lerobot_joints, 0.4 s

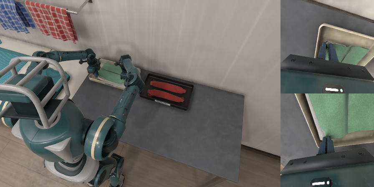R joints 91 4 -123 47 -63 72 -54, 578 -84 52, -8 -1 -100, 100 -1 -8, 3. L joints 91 21 -119 63 106 -67 129, 568 163 44, -3 -1 -100, 100 1 -3, 10. Torso joints 448. Base. Camera -154 -472 1122, 52 21 -83, 33 -94 -3
{"right_j1.pos": 90.9, "right_j2.pos": 4.5, "right_j3.pos": -122.8, "right_j4.pos": 46.6, "right_j5.pos": -62.9, "right_j6.pos": 71.6, "right_j7.pos": -53.5, "right_grip.pos": 3, "left_j1.pos": 91.4, "left_j2.pos": 20.6, "left_j3.pos": -118.8, "left_j4.pos": 62.8, "left_j5.pos": 106.4, "left_j6.pos": -66.7, "left_j7.pos": 128.5, "left_grip.pos": 9, "t1.pos": 447.8, "forward.pos": 0.0, "left.pos": 0.0, "turn_left.pos": 0.0}

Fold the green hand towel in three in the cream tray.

{"right_j1.pos": 90.9, "right_j2.pos": 4.5, "right_j3.pos": -122.9, "right_j4.pos": 46.6, "right_j5.pos": -62.9, "right_j6.pos": 71.6, "right_j7.pos": -53.5, "right_grip.pos": 0, "left_j1.pos": 91.4, "left_j2.pos": 20.4, "left_j3.pos": -118.7, "left_j4.pos": 62.6, "left_j5.pos": 106.4, "left_j6.pos": -66.9, "left_j7.pos": 128.5, "left_grip.pos": 9, "t1.pos": 447.8, "forward.pos": 0.0, "left.pos": 0.1, "turn_left.pos": 0.0}
